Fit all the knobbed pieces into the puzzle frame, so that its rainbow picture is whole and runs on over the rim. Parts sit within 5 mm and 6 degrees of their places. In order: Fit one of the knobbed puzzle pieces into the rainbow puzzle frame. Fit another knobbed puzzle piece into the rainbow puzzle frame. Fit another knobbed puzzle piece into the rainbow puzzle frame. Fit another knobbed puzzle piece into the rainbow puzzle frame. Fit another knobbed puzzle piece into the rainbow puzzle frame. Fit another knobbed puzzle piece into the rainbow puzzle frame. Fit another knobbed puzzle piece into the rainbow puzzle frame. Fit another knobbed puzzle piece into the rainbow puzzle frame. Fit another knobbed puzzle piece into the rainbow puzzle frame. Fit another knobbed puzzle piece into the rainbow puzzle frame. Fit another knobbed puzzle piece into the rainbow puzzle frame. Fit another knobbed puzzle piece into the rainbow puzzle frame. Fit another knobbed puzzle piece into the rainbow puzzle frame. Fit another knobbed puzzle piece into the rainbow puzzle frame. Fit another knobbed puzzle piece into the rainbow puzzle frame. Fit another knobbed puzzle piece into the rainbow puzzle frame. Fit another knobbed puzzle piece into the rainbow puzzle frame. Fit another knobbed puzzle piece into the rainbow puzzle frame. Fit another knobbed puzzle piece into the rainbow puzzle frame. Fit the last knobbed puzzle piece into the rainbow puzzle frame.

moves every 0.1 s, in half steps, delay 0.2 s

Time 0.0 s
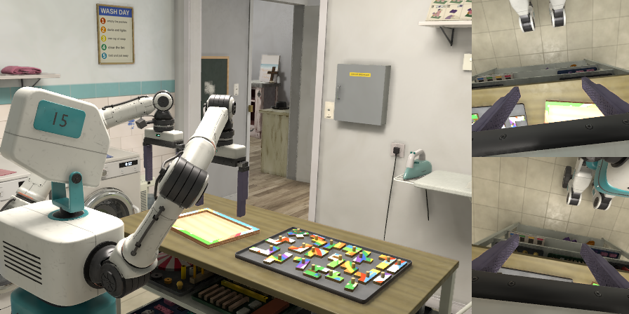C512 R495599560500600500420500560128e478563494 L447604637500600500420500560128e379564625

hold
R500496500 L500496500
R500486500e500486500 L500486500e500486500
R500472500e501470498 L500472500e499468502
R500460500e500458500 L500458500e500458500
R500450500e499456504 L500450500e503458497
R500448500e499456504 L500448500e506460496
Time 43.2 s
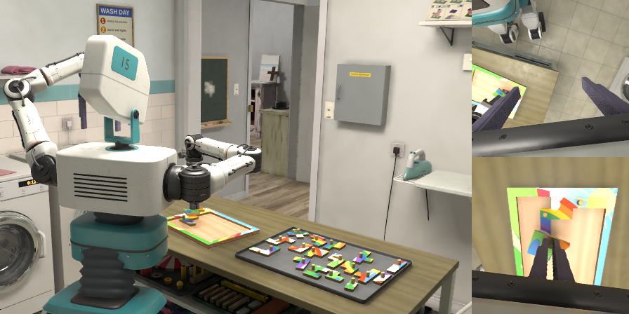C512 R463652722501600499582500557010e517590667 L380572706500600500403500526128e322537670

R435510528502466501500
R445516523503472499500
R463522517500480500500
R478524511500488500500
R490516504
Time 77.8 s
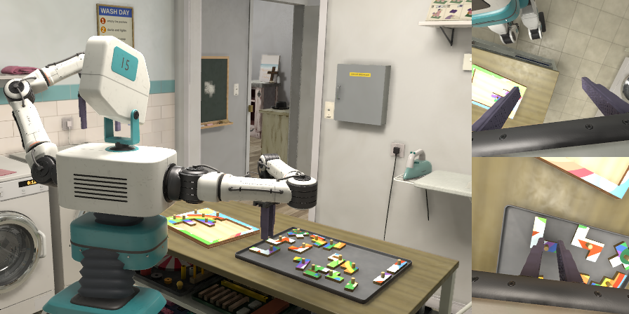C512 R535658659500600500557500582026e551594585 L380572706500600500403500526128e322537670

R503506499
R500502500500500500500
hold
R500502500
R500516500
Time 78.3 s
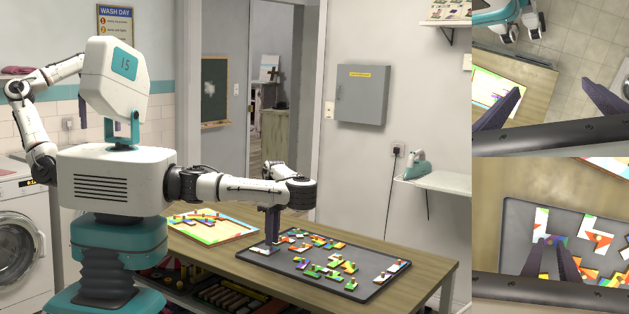C512 R538661656500600500560500580026e550594582 L380572706500600500403500526128e322537670

R500530500
R500526500
R500516500
hold
hold
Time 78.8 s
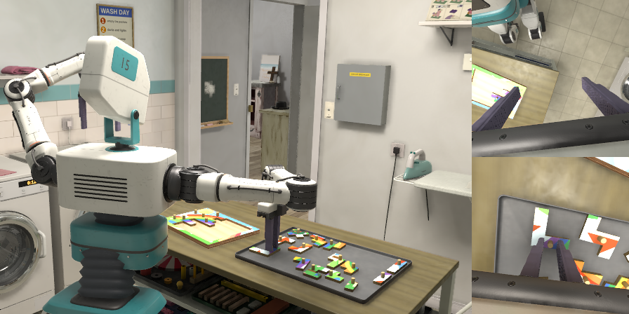C512 R538666656500600500560500580026e550594582 L380572706500600500403500526128e322537670

R500500500500500500474
hold
hold
hold
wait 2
R500496500
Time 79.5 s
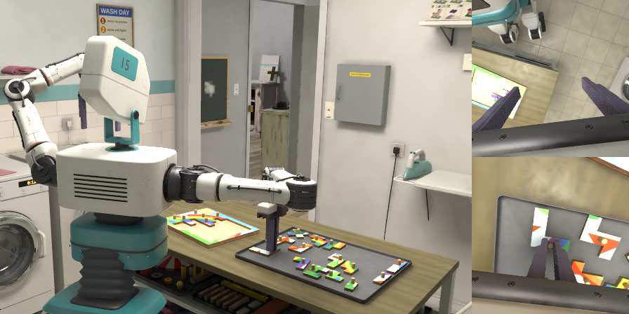C512 R538667656500600500560500580010e550594582 L380572706500600500403500526128e322537670

R500474500
R497452503500498500500
R479440520500488500500
R458442541500478500500
R445460556500470500500
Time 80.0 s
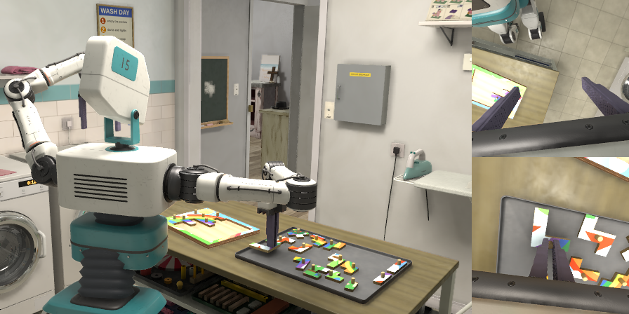C512 R538661656500600500560500580009e550594582 L380572706500600500403500526128e322537670

R439482562500464500500e509494585 Le498500499
R436494563500464500500
R435498564500464500500
R434502562499464502500
R436500563501464503500
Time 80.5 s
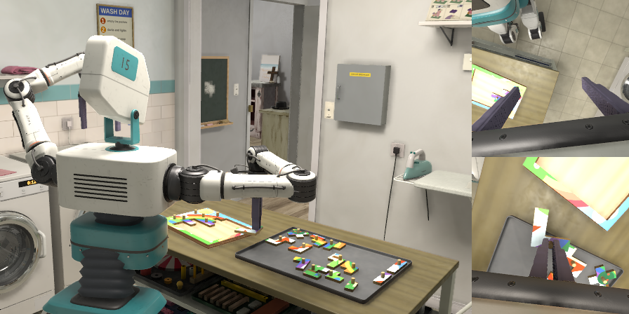C512 R523652671501600500534500594009e553593602 L380572706500600500403500526128e322537670

R436500563502464501500
R436500563502462501500
R435500564502462501500
R435500564502464501500
R436500563502464501500
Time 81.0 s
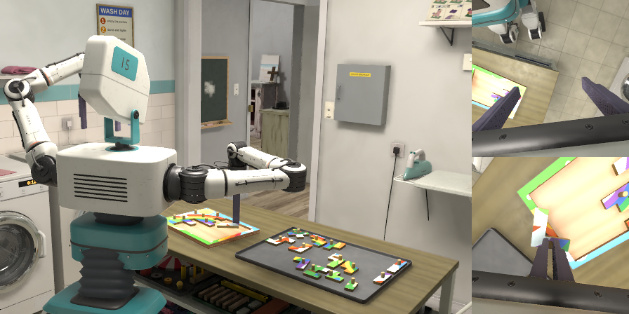C512 R505652688500600499500501600009e548593628 L380572706500600500403500526128e322537670

R436500563502464501500e456492573
R436500563502464501500
R436500563502464501500
R436502563500464500500
R438504563500464500500
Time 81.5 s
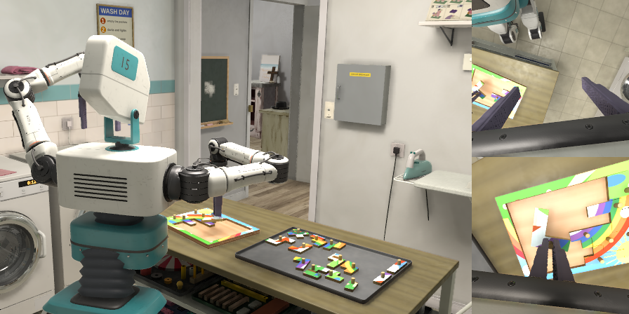C512 R487652705500600499465500594009e536592649 L380572706500600500403500526128e322537670

R443510557502468501500
R451516547504472501500
R467522534503480499500
R481524520503490499500
R490514509502496501500
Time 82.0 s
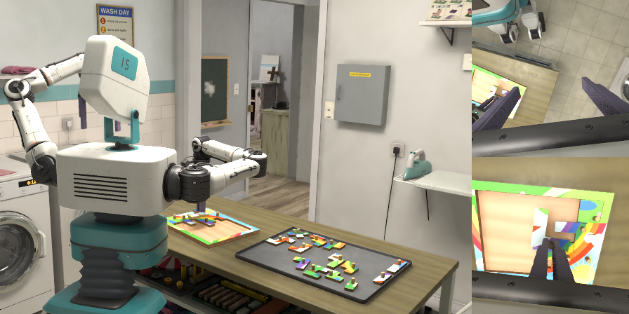C512 R471654721500600499437500578009e520593665 L379572706500600500403500526128e322537670

R497504501
hold
hold
R502518501
R502534501
